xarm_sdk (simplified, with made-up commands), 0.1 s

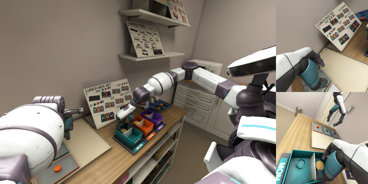R 656 109 71, -1 -1 -100, 46 89 -2, 24, tips 22 28 154, 22 91 155, 8 54 87. L 754 410 156, 0 0 -100, -92 39 0, 43, tips 22 -26 153, 34 -90 155, 9 -90 154. Base. Camera 178 552 628, 60 -69 -41, -73 -68 7
right.set_servo_cartesian([656.1, 109.4, 71.1, -178.9, -0.3, 152.5])
right.set_gripper_position(174)
right.move_thumb(21.9, 27.6, 153.7)
right.move_index(22.1, 91.2, 155.0)
right.move_middle(8.5, 53.6, 87.1)
left.set_servo_cartesian([754.3, 409.7, 155.6, -180.0, 0.2, -113.2])
left.set_gripper_position(311)
left.move_thumb(21.5, -26.2, 152.9)
left.move_index(33.5, -90.0, 154.5)
left.move_middle(8.9, -90.3, 154.1)
base.move(0.0, 0.0, 0.0)

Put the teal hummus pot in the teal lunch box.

right.set_servo_cartesian([656.4, 109.4, 78.8, -178.9, -0.4, 152.3])
right.set_gripper_position(113)
right.move_thumb(21.9, 34.5, 152.2)
right.move_index(23.0, 84.4, 153.5)
right.move_middle(8.5, 53.8, 88.8)
left.set_servo_cartesian([754.4, 409.7, 155.4, -180.0, 0.2, -113.2])
left.set_gripper_position(315)
left.move_thumb(21.7, -26.1, 152.9)
left.move_index(33.5, -90.3, 153.8)
